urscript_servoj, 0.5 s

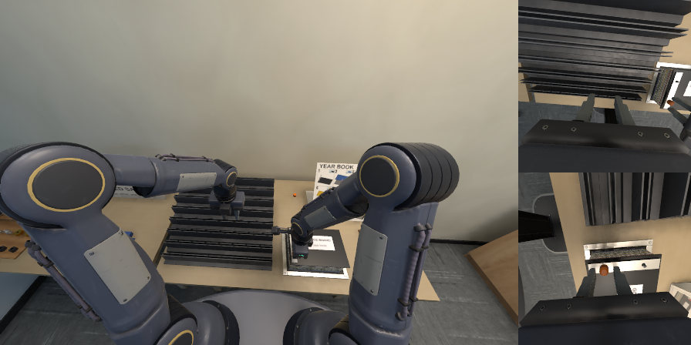R joints -29 38 -16 129 -27 21 131, 329 -122 897, 0 0 -100, 100 1 0, 32. L joints -24 23 -7 113 -21 53 31, 394 129 1026, 0 0 -100, 0 -100 0, 36. Torso joints 577. Base. Camera 55 5 1594, 71 4 -70, 5 -100 0
servoj([-0.5092, 0.6702, -0.2834, 2.2566, -0.4634, 0.3712, 2.2851]) # right
rq_move(181) # right
servoj([-0.4170, 0.3989, -0.1175, 1.9680, -0.3634, 0.9192, 0.5490]) # left
rq_move(171) # left
set_torso([0.577])
set_base([0.000, 0.000, 0.0000])

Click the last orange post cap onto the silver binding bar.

servoj([-0.3321, 0.6701, -0.1483, 1.9757, -0.4970, 0.6262, 1.9517]) # right
set_base([0.000, 0.000, 0.0002])
